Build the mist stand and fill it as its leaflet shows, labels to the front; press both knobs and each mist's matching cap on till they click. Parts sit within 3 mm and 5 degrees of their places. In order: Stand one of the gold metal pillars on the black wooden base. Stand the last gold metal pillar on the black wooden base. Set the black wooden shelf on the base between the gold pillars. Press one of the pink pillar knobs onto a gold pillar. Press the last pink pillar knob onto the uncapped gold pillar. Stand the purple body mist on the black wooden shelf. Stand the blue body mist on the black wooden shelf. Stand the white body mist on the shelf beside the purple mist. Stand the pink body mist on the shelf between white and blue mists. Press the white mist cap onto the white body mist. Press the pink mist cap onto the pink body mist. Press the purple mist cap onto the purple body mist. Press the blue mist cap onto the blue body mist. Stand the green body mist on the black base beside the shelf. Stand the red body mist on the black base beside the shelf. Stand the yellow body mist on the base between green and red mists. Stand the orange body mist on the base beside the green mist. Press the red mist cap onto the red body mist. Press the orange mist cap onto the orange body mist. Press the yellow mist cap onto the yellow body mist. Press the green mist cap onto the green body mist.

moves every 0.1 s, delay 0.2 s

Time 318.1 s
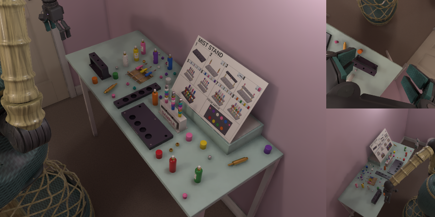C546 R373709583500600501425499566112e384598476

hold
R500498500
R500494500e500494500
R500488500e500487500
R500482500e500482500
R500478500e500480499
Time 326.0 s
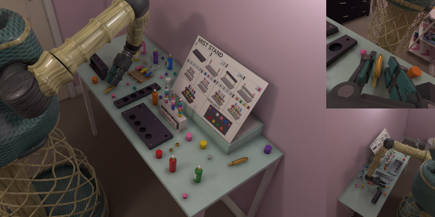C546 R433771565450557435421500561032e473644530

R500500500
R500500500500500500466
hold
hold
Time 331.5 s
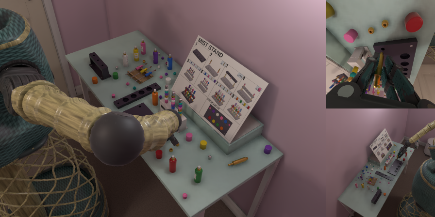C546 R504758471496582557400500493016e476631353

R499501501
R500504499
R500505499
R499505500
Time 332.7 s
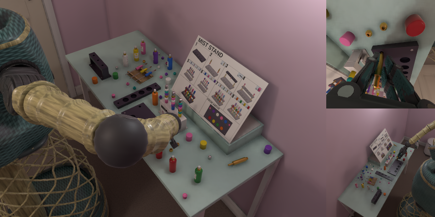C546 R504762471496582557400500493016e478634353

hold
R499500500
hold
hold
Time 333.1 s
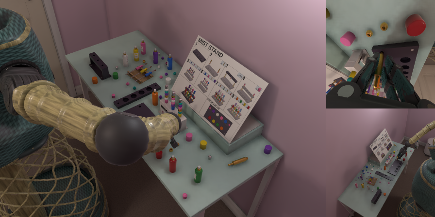C546 R504762471496582557400500493016e478633354

hold
R500499500
R500498500
R499500501
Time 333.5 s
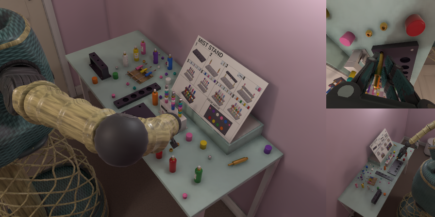C546 R504762471496582557400500493016e478633354

R499503501
R500504501
R500506500
R500500500
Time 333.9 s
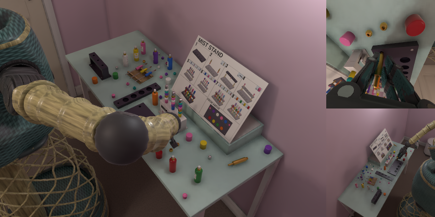C546 R504762471496582557400500493016e478633354

hold
hold
hold
hold
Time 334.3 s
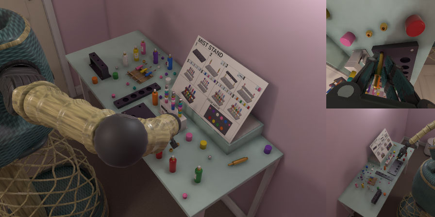C546 R504762470496582557400500493016e478633354

hold
R500499501
R500497500
R499498500
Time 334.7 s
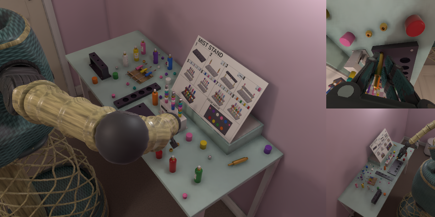C546 R504763471496582557400500493016e478633355

R499502500
R500505501
R500505501
R499507500
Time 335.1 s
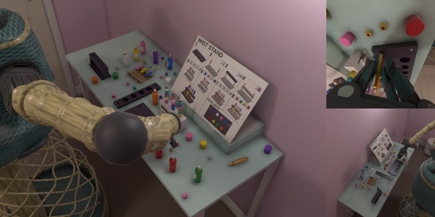C546 R504762471496582557400500493016e478633355

R499506500
R499505500
R499505500
R499505500
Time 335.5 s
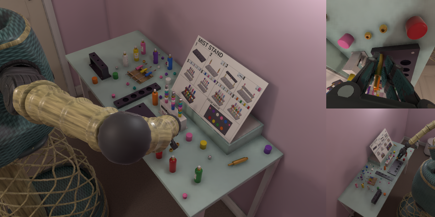C546 R504765471497582557400500493016e480634356

R500500500
hold
hold
R499500501
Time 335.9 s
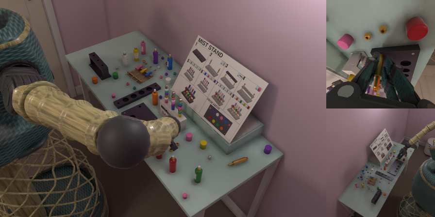C546 R504765470497582558400501493016e479635354

hold
hold
R499500500500500500518
hold
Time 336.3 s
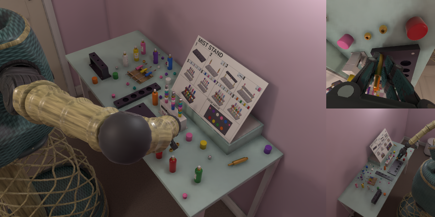C546 R504765471496582557400500493016e480634356

hold
hold
R500494501
R500479500500501500500
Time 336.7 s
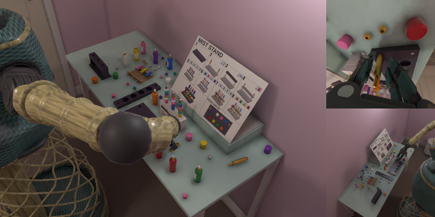C546 R504765471496582557400500493034e480634356

R501466500500503500500
R503465499500508500500
R507471498500512500500
R515478496500514500500
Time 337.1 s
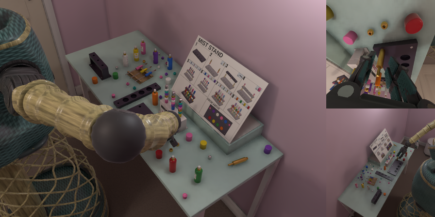C546 R504757470498582557400500495034e475628354

R523483492500515500503
R533491487500517500500
R541497483500518500496
R546500482500518500500
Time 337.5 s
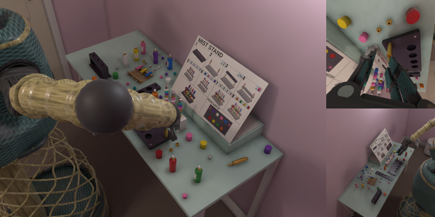C546 R511747468509582556401500516037e470613360

R547500481500519500500
R546500481500519500500
R546499481500519499500
R546499481499519499500
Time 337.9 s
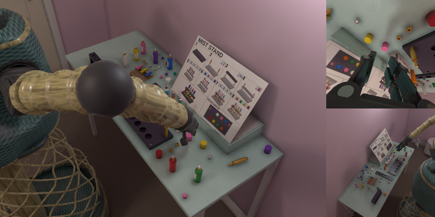C546 R530746460524582552409499542033e472607367

R546500481499519499500
R547501481500520499500
R546503481500520499500
R544507482499520499500
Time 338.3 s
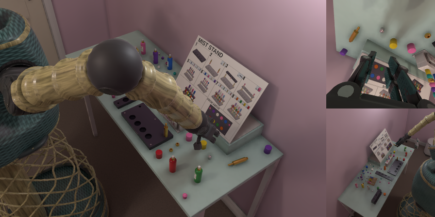C546 R551746451537582543425499566033e476602378

R539514484499521499503
R526522490499520500500
R513524495500516500496
R504514498500509499500
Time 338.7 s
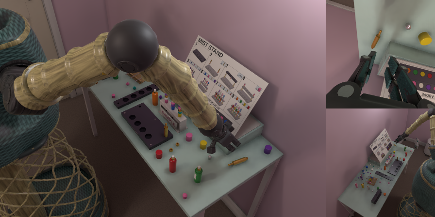C546 R570750443549582530449499586035e485601396

R500504499
hold
hold
hold
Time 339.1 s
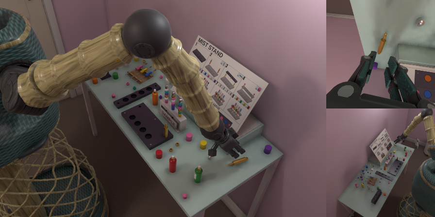C546 R574756441553582522462499593031e491602409

hold
R499500500
hold
hold
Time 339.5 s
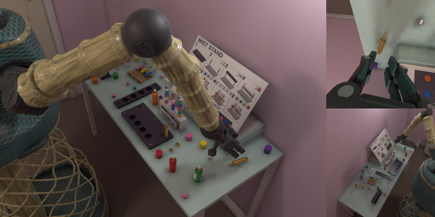C546 R574756441553582522462500593031e491602410

hold
hold
R500499499
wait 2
R504514500502500494497
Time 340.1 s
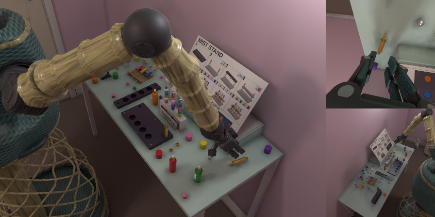C546 R574756441553582522462500593031e491602409

R508528501504500489504e520530497
R509534501505500489500e522536497
R508530502504500491500e518534495
R504524502502500494500e514527496
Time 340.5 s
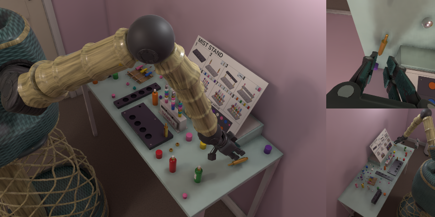C546 R575762441559577524463500593025e495608409

R502517502e510519498
R501510501e506511501
R500504501500500500503
hold
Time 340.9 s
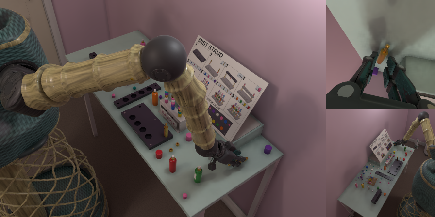C546 R578773441566571526463500593025e501620407

R500498501500500500472
hold
hold
hold
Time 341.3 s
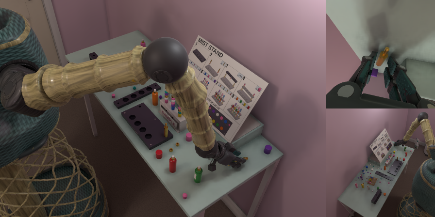C546 R578774441566571526463500593027e502621408

hold
hold
R499481500
R498462500
R495450499
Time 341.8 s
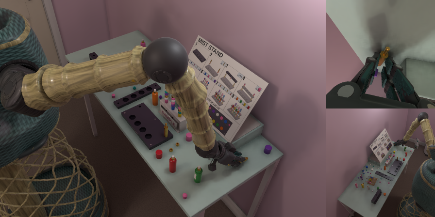C546 R579774441566571526463500593016e502621408

R491447498
R484448496
R476454492
R465466488
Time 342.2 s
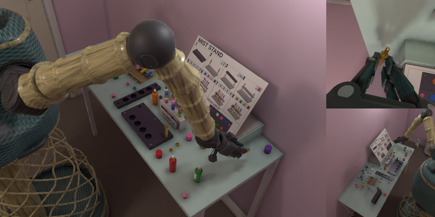C546 R576755441566571527462500593016e492605405

R456477487
R450489489
R448497494499499501500
R448501504498497505500
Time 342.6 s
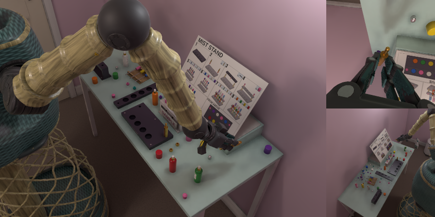C546 R562740436566571527463500593016e477590401

R449502516496494510500
R454501528493492513500
R459501537491490516500
R464501543491489517500
